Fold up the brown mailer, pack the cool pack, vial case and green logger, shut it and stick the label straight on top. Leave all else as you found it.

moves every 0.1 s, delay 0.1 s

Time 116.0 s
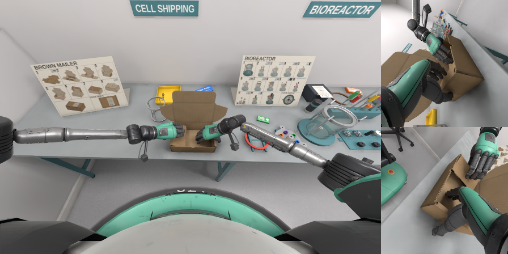C556 R527655332507599515400507501096t516490623i521606624m504607625r488607622l472603603e599581267 L482645336522583551403525501048t515487624i521422626m504427625r488426622l473416611e395556278 E500554

L497510503502499506500m500505500r500505500
Rt500501499 L496509503503500505500t501492499i500505499m500501499r500501500
Rt499499500 L496508503503500503500
Rt499498500 L496508503502499502500r500499500
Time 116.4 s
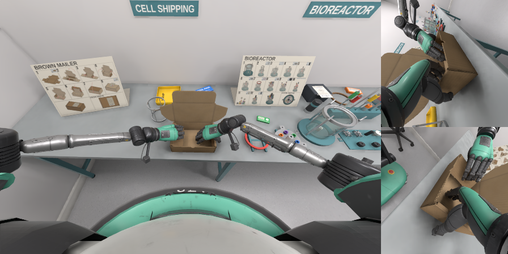C556 R527655332507599515400507501096t516490623i521606624m504607625r488607622l472603603e599581267 L481649336514583554401515502045t515486624i521422625m504430625r488431622l472409609e395562274 E500554

Rt499497500 L495507503502499501500t500495500i500504500m500502500r500501500
R502510500t500499500 L495506502m500503500r500502500
L495504502501500498500t500497500i500504500r500503500
Rt501500500 L495504502500500497500t500496500i500505500m500504500r500503500
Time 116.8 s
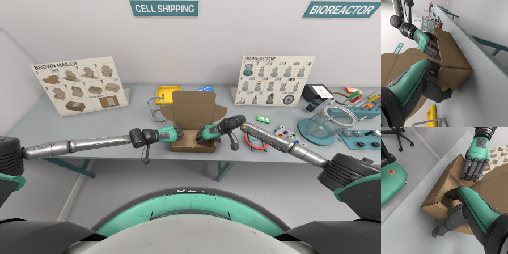C556 R527655332507599515400507500096t514487623i521606624m504607625r488607622l472603603e599581267 L480651336512581557401514501035t516478624i521426625m504430624r488431622l472409609e395565272 E500554

L495502502500500495500t500495499i500505500m500505500r500503500
L495501502499500493500t500494499i500505500l500501500
Rm499500502 L495500503499500493500t500493499i500506499m500506499r500503500e502489511
Rt500501500 L497499503500500493500t500493499i500506499m500507499r500502499e502492508
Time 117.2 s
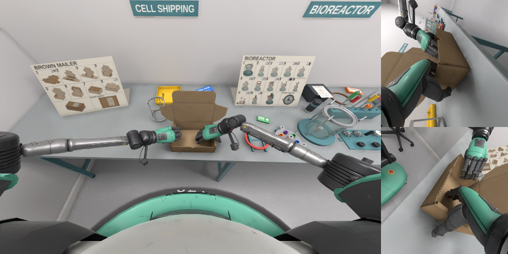C556 R527655332507599515400507500096t515487623i521606624m504607625r488607622l472603603e599581267 L478652336519580557403522502026t516472623i521430625m504432625r488433622l473410609e395561275 E500554

L497499502500499493500t500493499i500507499m500507499r500503499l500502500
L497499501500500493500t500493498i500506498m500507498r500503499
Rm500498502 L497499501499500494500t501491498i500507499m500508498r500502499
Rt500499500 L498498502499500496500t501489497m500509497l500502500
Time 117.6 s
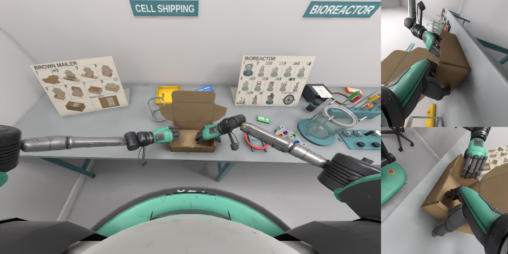C556 R527655332507599515400507501096t515488623i521606624m503609625r488607622l472603603e599581267 L478651336526578557405530502019t515469623i521434625m504435626r488435622l473412609e395560276 E500554

Rm500497502 Li499507499r500503499
Rm500496502 Lt502487496i499508498m501510497r500502499
Lt502485496i499509498l500502500
Rm501495502 Lt502484495i500509497m501511496
Lt502482494i500510497
Rm501494502 Lt502481493i500511496m500512495l500502500
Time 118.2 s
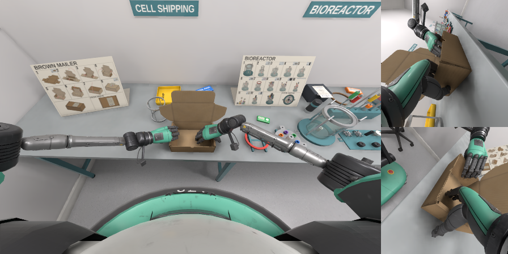C556 R527655332506599515400506501096t515487623i521606624m503609625r488607622l472603603e599581266 L477651336528578556406533502017t515468623i521436625m505436627r487435621l473416609e396560277 E500554

L498499502500499496500
Rm501494502 L495497502500499492500t503479492i499512496m500513495l500502500
Rm501493502 L494496502500499489500
L495496503500499489500t503478491i499513496m500514494r501503499l500502500
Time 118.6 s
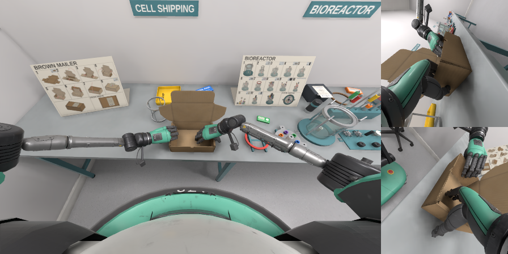C556 R527655332506599515400506501096t515487623i521606624m503610625r488607622l472603603e599581266 L477651336533576557408539501017t515468623i521436625m504435627r487434621l473418609e396560277 E500554

Ri500499500m501490503 L497496502500499491500t503476491i499514496m500515494l500502500
Rm502489503
Rm502488503 Lt505475490i499514495m500516493r500505499l500502500
Rm502487503 Lt505473489i499515495l500503500
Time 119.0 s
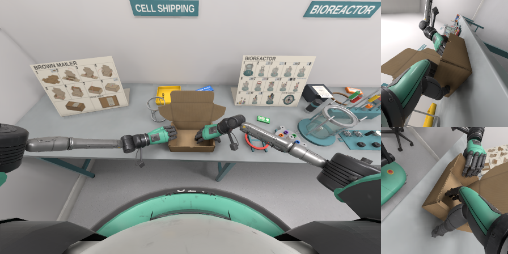C556 R527655332507599515400506501096t515487623i521606624m503611624r488607622l472603603e599581266 L476651336539573556412547500017t514468623i521437625m504435627r488432622l472420609e397561277 E500554

Rm502486503 Lt505472488i499515494m501517492r500506499
hold
Rm502485503 Lt506472488i499516494r500507498l500503500
Ri501499500m502484503
hold
Rm502483503 Ll500503500
Ri500498501m503482504
Ri500497501
Ri500495502m503481504 Lt506471487m500518491l500502500
Ri500494502
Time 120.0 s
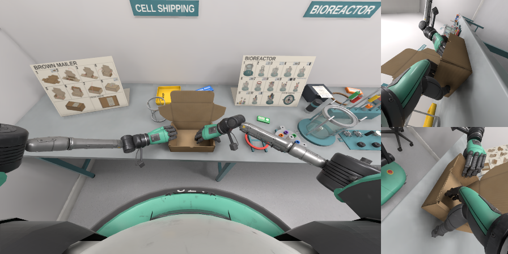C556 R526655332506599515400506501096t515487623i521604624m504609625r488607622l472603603e599581266 L476651336539573556412547501016t515467623i521437625m504435627r487433622l472427609e397561277 E500554

Ri500493502m502481503
Rm502480502 Ll500502500
hold
Rm502482502
Ri500494501
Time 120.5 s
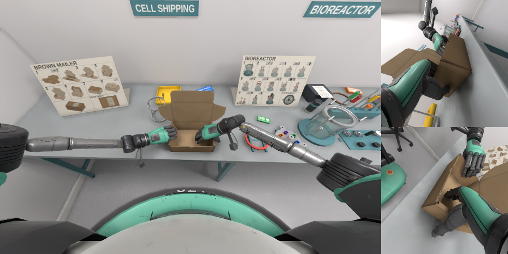C556 R526655332506599515400506501096t515487623i521601625m504603626r488607622l472603603e599581266 L476651336539573556412547501016t514467623i521437625m503435627r487433622l472429609e397561277 E500554

Rm502488502
Ri500494501m501490502 Lt507472487l500502500
Ri500492502m501493502
Ri500492502m500496502
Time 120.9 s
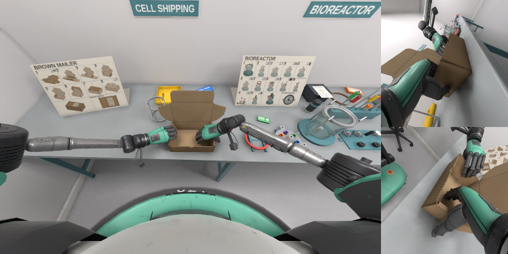C556 R526655332506599515400506501096t515487623i521599626m505598626r488607622l472603603e599581266 L476651336539573556412547501016t515467623i521437625m503436627r487433622l472430609e397561277 E500554

Ri500492502m500498501
Ri500494501m500500501
Rm499502501
Rm499504501
Rm499505501 L499496503500499500500t507476491i499512496r500505499
Ri500492502m499506501 L500498503499500506500t507482494i499509497m501515492r500504499
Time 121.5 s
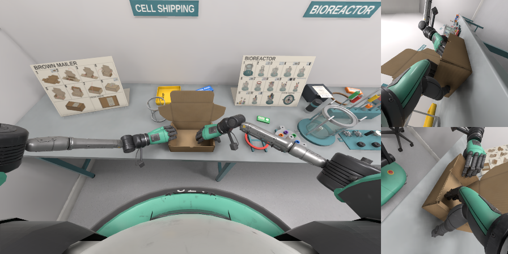C556 R527655332507599515400506501096t515487623i520599626m505598626r488607622l472603603e599581267 L476651336539573556411546501016t515468623i521437625m503436627r487433622l472430609e397561277 E500554

Rm499508501 L501499503498500511500t506487496i500506498m501514493
Rm499509500 L501502503498500513500t505489497i500505498m501512494r500502500
Ri501493501m499510500 L501504503498499513500t504491498i500504499m501511496l500501500
Ri501494501m499511499 L501506502497499514500t504492498i500503499m501509496r500500501
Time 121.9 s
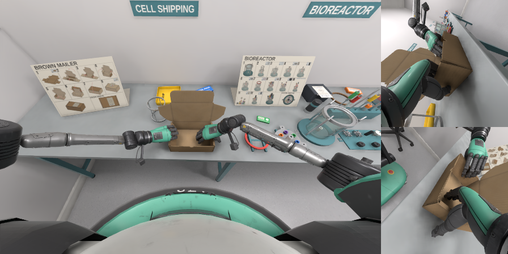C556 R527655332507599515400507501096t515487623i520599626m504600626r488607622l472603603e599581267 L477651337524580555404529501017t517469623i521437625m504438625r487435622l472431609e396558278 E500554

Rm499512499 L500508502496500514500t503493498m501508497r500502499
Rm499513499 L500509502495500515500
Rm499513499 L500510502495500515500t502494499i500503500
Ri502493502 L500510501495500515500m500507499
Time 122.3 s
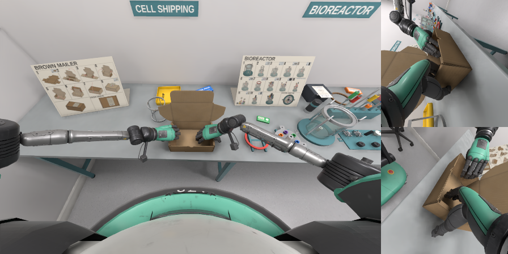C556 R527655332507599515400507501096t515487623i520599626m503609626r488607622l472603603e599581267 L477652337510585551401511501018t517470623i521436625m504438625r487437621l472432609e396558279 E500554

Rm500500499 L499510501495499513500t501494499
Ri502493501m501494500 Lm500506499
Ri502494501m501493500 L497508501498500503500r500499500
hold
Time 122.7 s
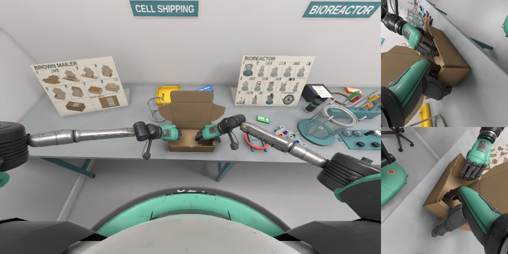C556 R527655332507599515400507501096t515487623i520599626m504610625r488607622l472603603e599581267 L477653337498588548400498500019t517471624i521435626m503438625r487437621l472432609e397561278 E500554

hold
Lt501489497i500506498l500501500
L496507500499499500500t502478493i500511497m501509497r501501500
Ri503493501 L495506500499499497500t504467486i499517494m501512495r501503500l500502500
L495506500499500493500t504467485m501513495
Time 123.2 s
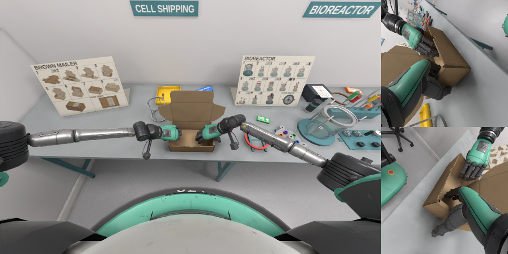C556 R527655332507599515400507501096t515487623i520599626m504607625r488607622l472603603e599581267 L477653337499588548400499500018t517470624i521435625m503438625r488437621l472433609e397561279 E500554

Ri503493501 L495505500499500490500t504468486i499517494l500502500
Ri502491502 L497503500499499490500t504471487r500503499l500502500
L497502500499499490500m501513495
Ri501491502 L498501500500500489500
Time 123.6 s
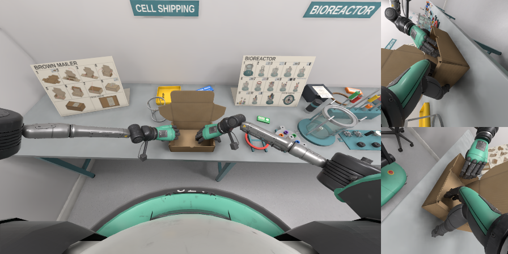C556 R527655332507599514400507501096t515487623i521598626m504607625r488607622l472603603e599581267 L476653337511587548401512500008t515463622i520441624m504441625r488439621l472435609e398555282 E500554

L500499500500500489500t505476489i500511496m501512495r500504499l500502500
Ri501492502 L500498500500500490500m501513495
L501498500500500493500t505476489
Ri501493501 L501498500i500509497r500506498l500503499
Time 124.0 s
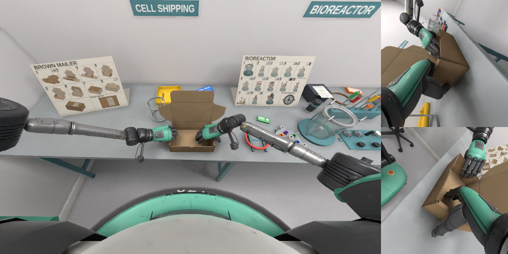C556 R527655332506599514400506501096t515487623i521597626m504607625r488607622l472603603e599581267 L476653337523584548403526501004t515462621i520444623m504442625r488439621l472435609e401551286 E500554

Ri501494501
Ri501495500
Ri501495501
Ri501494501
Ri501492502
L502499501501499504500
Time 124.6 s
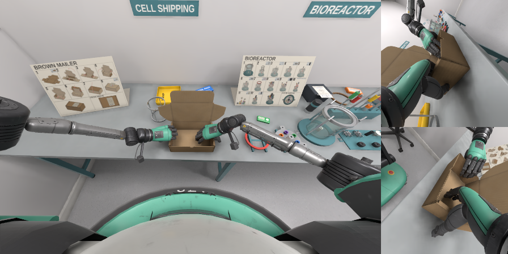C556 R527655332507599514400507501096t515487623i521598626m504607625r488607622l472603603e599581267 L476653337524584548404527501004t515463622i520444624m504443626r487439621l472435609e401551286 E500554

L503500501503498510500
Ri501494501 L506501500504498510500
L505501500503499508500
Ri501495501 L507501499501501506500
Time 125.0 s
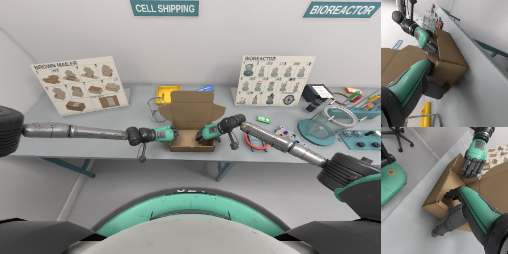C556 R527655332507599514400507501096t515487623i521597626m504607625r488607622l472603603e599581267 L476653337513585551401516500004t515463622i520445624m504444625r487441621l472437609e398555282 E500554

L508501499501501506500t505473488i500507497e495540464
L503502500502500508500e499544460
L499503500503499512500t505472487m500509495
Ri501498500 L500504501504498515500
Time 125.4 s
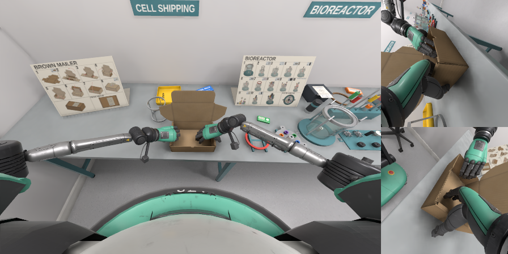C556 R527655332507599514400507501096t515487623i521595627m504607625r488607622l472603603e600581267 L477653337505585553400505501004t516463622i521445624m504445625r488443620l472438608e396570268 E500554

Ri501499500 L501504502504499516500i500509496m500511494
L501504502503500516500
L500504502503500516500r500500501
L500504502503499513500
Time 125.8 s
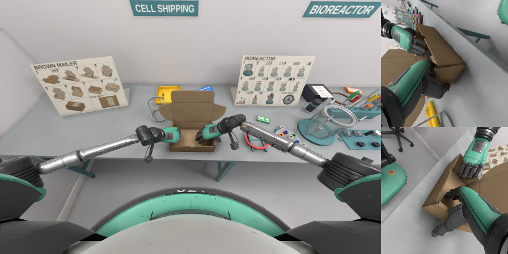C556 R527655332507599514400507501096t515487623i520597626m504607625r488607622l472603603e599581267 L477653337486580558402483501003t517463622i521444623m503445624r488445619l472438608e399577264 E500554

L499504502502499508500
Lt502473487i499509497m502509496r500501500
hold
hold
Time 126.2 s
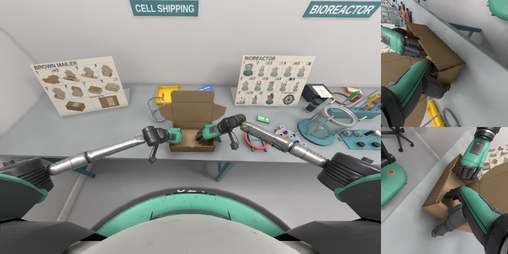C556 R527655332507599514400507501096t515487623i520597626m504607625r488607622l472603603e599581267 L477653337477576560404471500004t518463622i521443623m503445624r488444620l472438608e402580264 E500554

Lt501480492i499507498m500507497r500501500
L498503502t500493498i500503500m500503499r501500500
L498503502500500501500t500501500i501500500m499500500r500499500l500499500
L498501503498500500500t500501500i501499500m500499500r500498500l500498500
L500492502493498498500t500501500i500498500m500498500r499497500l500497500
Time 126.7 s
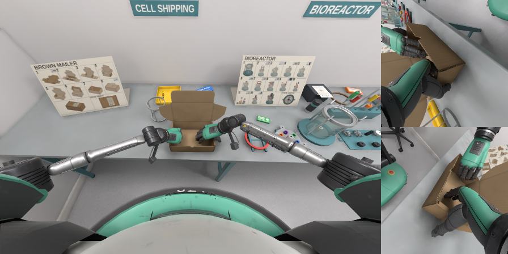C556 R527655332507599514400507501096t515487623i520597626m504607625r488607622l472603603e599581267 L477653337477576560404471500006t518464623i521442624m505445625r488445620l472438608e402580264 E500554

L502482501487496496500t500502500i500498500m500497500r500496500l500497500
L505477501483495495500t499506500i500494500m500492500r500492501l500494500
L507476501482496496500t498513500i500486501m500487500r500487501l500489501
L509476501482496497500t497520500i500481501m500484500r500482501l500485501
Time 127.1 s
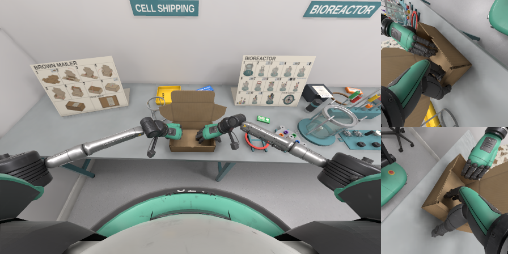C556 R527655332507599514400507501096t515487623i521596626m504607625r488607622l472603603e599581267 L478647336479586546403476500014t518469623i521439624m504441625r488440620l472434608e401577268 E500554

L511477501482496498500t497525499i500479501m500482500r500486501l500483500e511491521
L520485502481496499500t498522500i500480501m500483501r500484501l501486500
L528493502482496500500t499516500i500483500m500481500r500483501l501487498
L524500501489498500500t500512501i499486500m500481500r500483500l500486495
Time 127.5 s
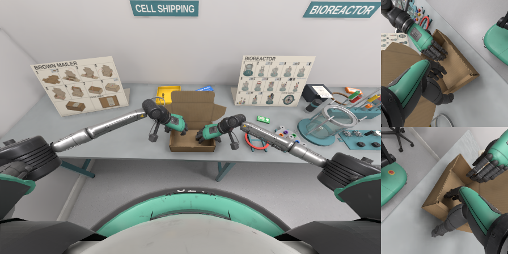C556 R527655332507599514400507501096t515487623i521597626m504607625r488607622l472603603e599581267 L484638335480596520402479500062t515494623i521415626m504420625r488421622l473414609e407574277 E500554

L513504501496499500500t500507501i500490500r500485499l499490496
L504504501i500496500
hold
hold
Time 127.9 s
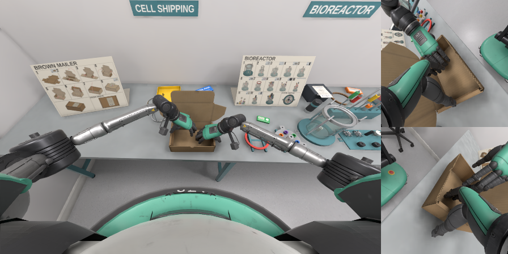C556 R527655332507599514400507501096t515487623i521597626m504607625r488607622l472603603e599581267 L491639335479597510402479500090t515506625i521400626m504401625r488401622l472401605e414575281 E500554

Ri501497500
hold
Ri501497501
L499501502
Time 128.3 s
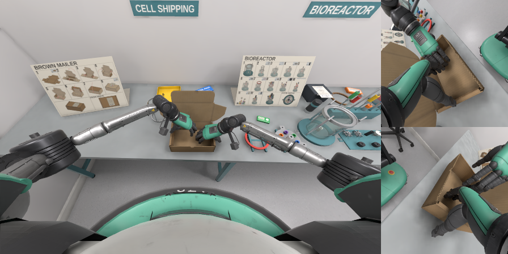C556 R527655332507599514400507501096t515487623i521597626m504607625r488607622l472603603e599581267 L491639335479597510402479500090t515506625i521401626m504401625r488400622l472400605e414575281 E500554

Ri501496501
Ri501496501
hold
hold
L499506501
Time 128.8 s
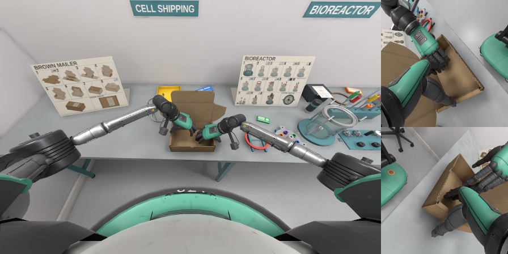C556 R527655332507599514400507501096t515487623i521596627m504607625r488607622l472603603e599581267 L490639335479597510402479500090t515506625i521401626m504401625r488400622l472400605e414575281 E500554

L499512501
L500514501
L500514501
Ri502497500 L498518500t501495501
